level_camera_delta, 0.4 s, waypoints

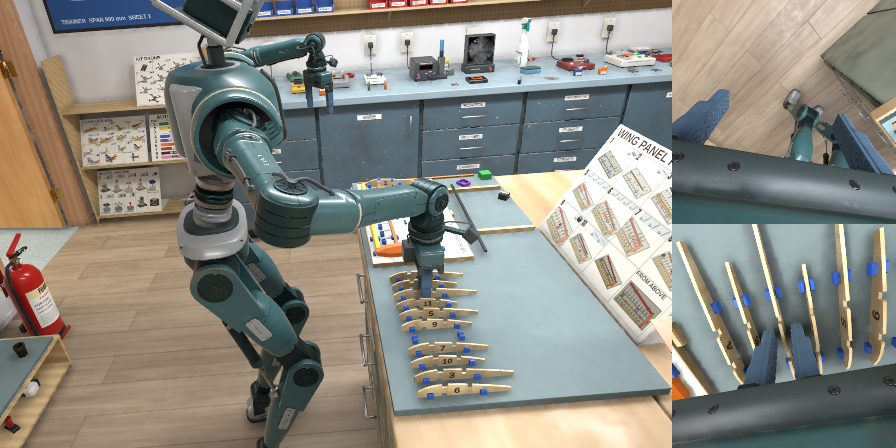R 144 599 771, 0 100 -1, 4 -1 -100, 17. L -83 444 1608, 0 100 1, 59 1 -81, 110. Base. Camera 637, -3 49 87, 100 6 0

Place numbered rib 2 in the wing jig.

R500500500501499500483 L500500500 B500500500
